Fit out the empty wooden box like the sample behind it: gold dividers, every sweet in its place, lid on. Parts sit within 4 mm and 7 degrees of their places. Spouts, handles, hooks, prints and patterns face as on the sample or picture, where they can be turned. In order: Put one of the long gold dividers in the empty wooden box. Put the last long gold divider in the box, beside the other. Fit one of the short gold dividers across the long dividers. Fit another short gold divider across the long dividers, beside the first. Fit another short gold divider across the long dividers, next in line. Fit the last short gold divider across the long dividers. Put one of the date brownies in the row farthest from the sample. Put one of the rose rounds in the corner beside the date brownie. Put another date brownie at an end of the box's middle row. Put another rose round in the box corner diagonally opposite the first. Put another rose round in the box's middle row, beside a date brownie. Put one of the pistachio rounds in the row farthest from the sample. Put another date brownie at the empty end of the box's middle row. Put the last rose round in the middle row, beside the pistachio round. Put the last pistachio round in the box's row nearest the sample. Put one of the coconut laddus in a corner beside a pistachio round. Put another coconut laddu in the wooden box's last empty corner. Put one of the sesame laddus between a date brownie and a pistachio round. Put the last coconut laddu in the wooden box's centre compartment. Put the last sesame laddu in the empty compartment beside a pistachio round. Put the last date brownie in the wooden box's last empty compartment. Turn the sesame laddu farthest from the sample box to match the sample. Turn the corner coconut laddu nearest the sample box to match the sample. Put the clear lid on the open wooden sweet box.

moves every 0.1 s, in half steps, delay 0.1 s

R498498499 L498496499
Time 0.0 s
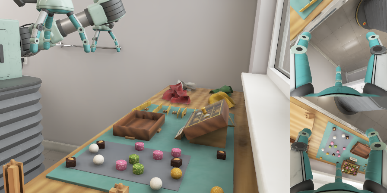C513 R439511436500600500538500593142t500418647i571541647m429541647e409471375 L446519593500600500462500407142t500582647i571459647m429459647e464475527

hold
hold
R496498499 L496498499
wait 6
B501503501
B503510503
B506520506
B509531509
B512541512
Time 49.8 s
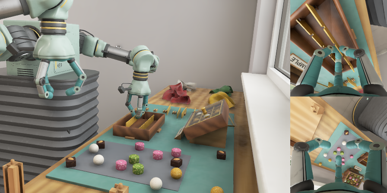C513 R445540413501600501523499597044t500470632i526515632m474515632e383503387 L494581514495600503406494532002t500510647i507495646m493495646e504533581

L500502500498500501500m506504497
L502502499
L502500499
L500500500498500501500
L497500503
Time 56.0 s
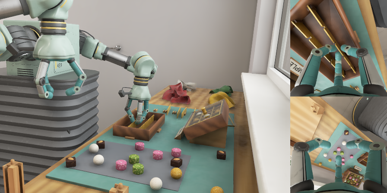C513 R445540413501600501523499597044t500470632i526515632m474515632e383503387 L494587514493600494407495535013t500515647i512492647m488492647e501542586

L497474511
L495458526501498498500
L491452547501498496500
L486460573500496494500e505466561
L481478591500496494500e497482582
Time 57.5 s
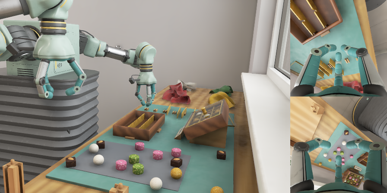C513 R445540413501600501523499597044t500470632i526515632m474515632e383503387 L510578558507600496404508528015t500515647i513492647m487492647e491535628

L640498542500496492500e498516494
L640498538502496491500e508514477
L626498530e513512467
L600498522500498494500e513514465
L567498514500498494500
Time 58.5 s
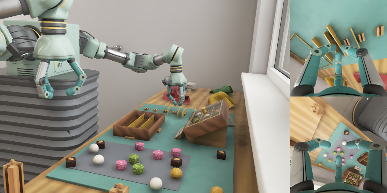C513 R445540413501600501523499597044t500470632i526515632m474515632e383503387 L544580567513599497404514524015t500515647i513492647m487492647e493539622

L500514500
L500510500
hold
hold
hold
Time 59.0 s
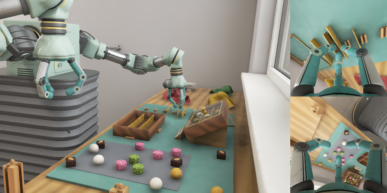C513 R445540413501600501523499597044t500470632i526515632m474515632e383503387 L544582567514599497404514524015t500515647i513492647m487492647e493541622

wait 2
L499502502
L501508502
L501516502
L500518500
L500518500
L498516501
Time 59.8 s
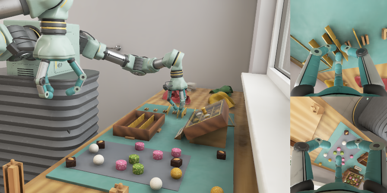C513 R445540413501600501523499597044t500470632i526515632m474515632e383503387 L545586567514599497404514524015t500515647i513492647m487492647e492543621

L499514502
L499510502t500495500i496502500m504503500
Lt500494500i495503500
Lt500494500m505503500
Li495503500m505503500
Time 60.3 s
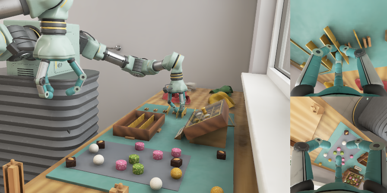C513 R445540413501600501523499597044t500470632i526515632m474515632e383503387 L545588567514599497404514525007t500511647i510494647m490494647e491544621

Lt500500499i494503499m505503499
Li494504499m506504499
Lt500494498i495503497m505503497
Lt500490497i494504496m506504496
L496496499500502500500
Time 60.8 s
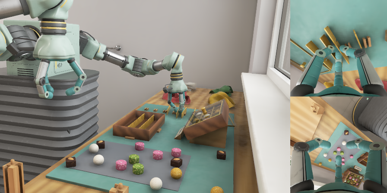C513 R445540413501600501523499597044t500470632i526515632m474515632e383503387 L545588567514599497404514525002t500510648i507495647m493495647e491544621

L489486493500506500500t500493496
L480472481502512501500i495506496m505506496
L461448459504526501500
L441428436505538503500
L426430413507552502500e533460455
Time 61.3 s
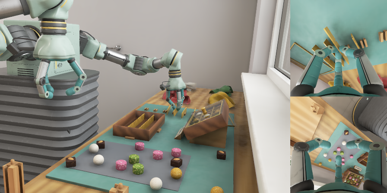C513 R445540413500600501523499597044t500470632i526515632m474515632e383503387 L539581560513599497408513537002t500510647i507495647m493495647e494540619

L418446399507558504500e535468433
L416470391508564506500e531484420
L417484389508564506500e528490410
L417494389508566506500e524498403
L417498389506566505500i496505497m504505497e518502399
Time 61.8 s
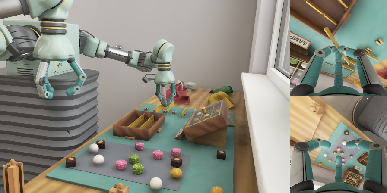C513 R445540413500600501523499597044t500470632i526515632m474515632e383503387 L522574536508600498435506576002t500510647i507495647m493495647e501535603

L417498387504566505500e513504394
L417496387504566505500e506506386
L417496389504564505500e500506381
L418498391504564505500e497496384
L424498399502560506500
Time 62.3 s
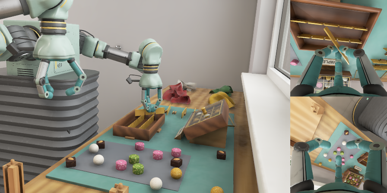C513 R445540413500600501523499597044t500470632i526515632m474515632e383503387 L504574511503600499479501598002t500510647i507495647m493495647e503535579

L432496410502552506500
L446496430501540504500
L461498451501530502500
L478498475
L489500491498508501500
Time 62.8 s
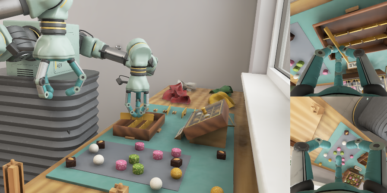C513 R445540413501600501523499597044t500470632i526515632m474515632e383503387 L493574496500600500509500600002t500510647i507495647m493495647e501534563

L498504499t500492497i497506497m503505498
L499508502
L499508502
L499506502500500500500
hold
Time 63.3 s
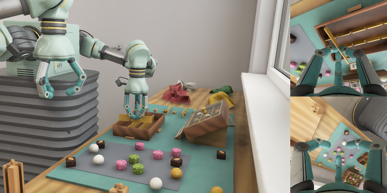C513 R445540413501600501523499597044t500470632i526515632m474515632e383503387 L493576495500600500510500600002t500510648i507496647m493495647e500536563

hold
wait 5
L499498502504498499500e497500488
L499500502508498498500
L499504502
L498508501
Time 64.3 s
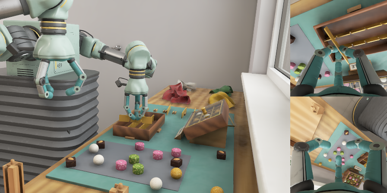C513 R445540413501600501523499597044t500470632i526515632m474515632e383503387 L493577496501600502509497600002t500510648i507496647m493495647e500536561

L499508502499510498500
L497506503499522498500e498506501
L497504503500530500500
L497502503500532500500
L497502503500526500500
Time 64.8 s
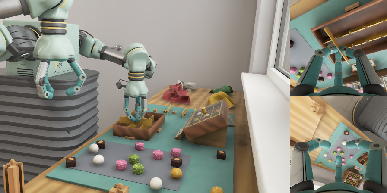C513 R445540413501600501523499597044t500470632i526515632m474515632e383503387 L493578496502600503521497598002t500510648i507496647m493495647e500537562

L499502502500516500500
L499504502500508500500
L499508502
L499512502t500492495i497505497
L499514502
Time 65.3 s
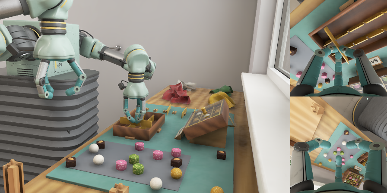C513 R445540413501600501523499597044t500470632i526515632m474515632e383503387 L493580496502600503531497595002t500510648i507496647m493495647e499539562

L499514502
L499512502
L499510502
L499508502
hold
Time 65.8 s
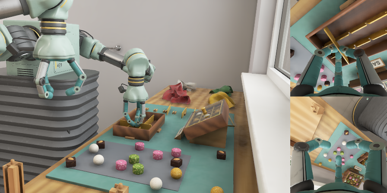C513 R445540413501600501523499597044t500470632i526515632m474515632e383503387 L493583496502600503531497595002t500510647i507495646m493495647e498542562

L499502502
hold
hold
hold
L498500501
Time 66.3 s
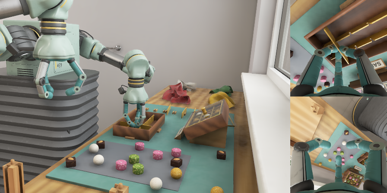C513 R445540413501600501523499597044t500470632i526515632m474515632e383503387 L493584496502600503531497595002t500510647i507495646m493495647e498542562

L498504501t500494498i498504499m502504498
Lt500498499i499501499m501502499
Lt500501500i501500500m499500500
Lt500502500i502499500m498499500
Lt500503500i503498500m497498500
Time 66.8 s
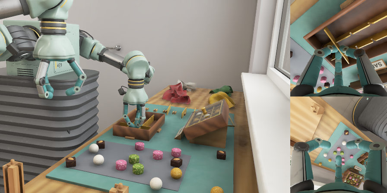C513 R445540413501600501523499597044t500470632i526515632m474515632e383503387 L493585495502600503531497595005t500512647i508495647m492495647e498543562

Lt500504499i504498500m496498500
Lt500504499i504498500m495498500
Lt500502499i503499500m495498500
L499498502m495498500
Li502499500m495498501
Li502499500m495498501
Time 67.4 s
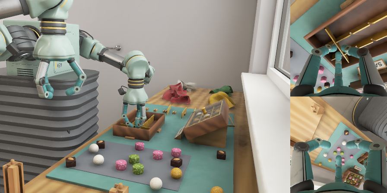C513 R445540413501600501523499597044t500470632i526515632m474515632e383503387 L493585495502600503531497595013t500516646i512493646m489493645e498543562

L499496502i503499501m495498502
L499492502m494498502
L499486502
L499480502t500503500i505498500m492497502
L503472510500494500500i503499500
L509468522498488501500i502499500m498499501
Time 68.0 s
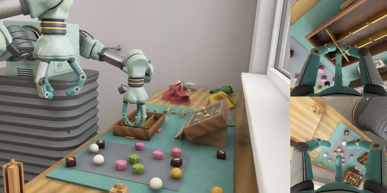C513 R445540413501600501523499597044t500470632i526515632m474515632e383503387 L493583495502600503531497595020t500517646i515491647m483490647e499540562

L519470544498476499500m502501499
L530478566498464499500m503501499e520482567
L543486589498450499500i499500500e520484588
L552492606498440501500e516488604
L557496615498434501500e511488616
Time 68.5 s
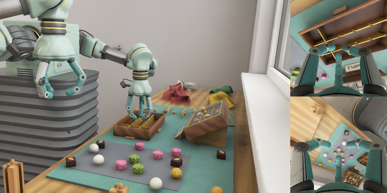C513 R445540413501600501523499597044t500470632i526515632m474515632e383503387 L499578508502600502506498600022t500519646i516491647m483490647e503535578

L558498618498434501500e503490616
L558498618500434500500e497488616
L558498618500434500500e491488609
L558496618500432500500e484488609
L558496618498432499500
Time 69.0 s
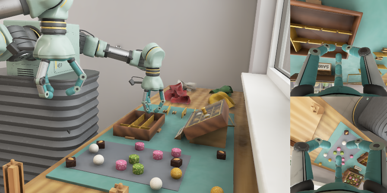C513 R445540413501600501523499597044t500470632i526515632m474515632e383503387 L512578533501600502457499590021t500519646i516491647m483490647e502533603

L558498618498434499500
L558498618498434501500
L558498618500434500500e470492582
L557496617500434500500
L554498611500438500500
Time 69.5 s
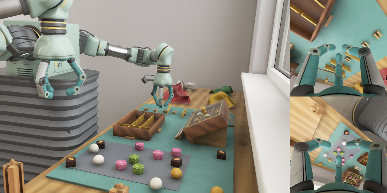C513 R445540413501600501523499597044t500470632i526515632m474515632e383503387 L524578559500600501418500558021t500519646i516491647m483490647e495530624

L548498600500444500500
L538498580500454500500
L528500560499466498500
L518510539499478498500
L508518521
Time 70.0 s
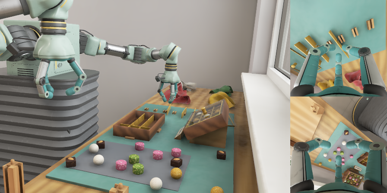C513 R445540413501600501523499597044t500470632i526515632m474515632e383503387 L533578578500600500403500525021t500519646i516491647m483490647e490528633

L502520508500496500500
L499516502
hold
L498502501
hold
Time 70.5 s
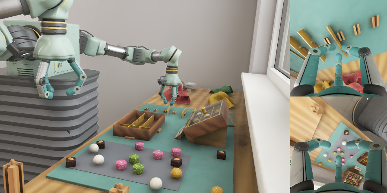C513 R445540413501600501523499597044t500470632i526515632m474515632e383503387 L534582579500600500402500521021t500519646i516491647m483490647e489530634

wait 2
L498504501
L498510501
L498516501
L498518501
L498518501
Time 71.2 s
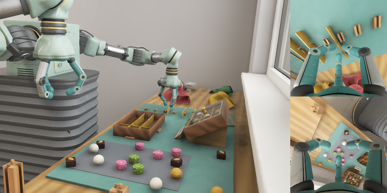C513 R445540413501600501523499597044t500470632i526515632m474515632e383503387 L534585579500600500402500522021t500519646i516491647m483490647e489531633

L498516501
L499512502
L499510502t500497500i496502500m504502500
Lt500496500i496503500
Li495503500m504502500
